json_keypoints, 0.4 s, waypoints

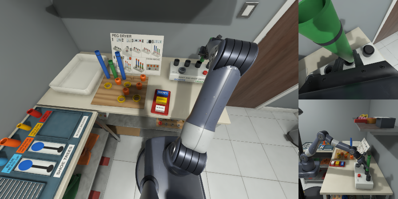R 729 -268 176, 66 -25 -71, -36 -93 0, 31. Base. Head 0 56. Camera 13 153 643, 56 0 -83, 0 -100 0
{"arm": {"points": [650.4, -238.2, 261.5, 738.3, -244.7, 176.2, 720.1, -291.9, 176.0]}, "base": [0.0, 0.0, 0.000], "head": [0.000, 0.978]}

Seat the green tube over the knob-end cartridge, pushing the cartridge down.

{"arm": {"points": [644.4, -295.1, 275.4, 724.5, -325.4, 190.8, 715.3, -343.2, 190.8]}, "base": [-0.1, -0.1, 0.000]}
